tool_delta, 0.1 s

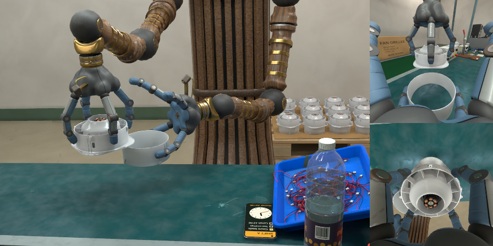R -257 433 1189, 0 100 0, -55 0 83, 138, tips 0 -79 179, 78 -1 179, 0 78 179, -79 -1 179. L -142 446 1267, -83 -6 -56, -35 -71 61, 195, tips 0 141 158, 141 0 160, 3 -107 178, -107 3 178. Camera 636, -2 34 94, 100 6 0

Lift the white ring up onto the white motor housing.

R500500500500500500486t500518499i470502497m500471497r530501497 L500500500500500500500t500500500i500500500m495507502r508495502
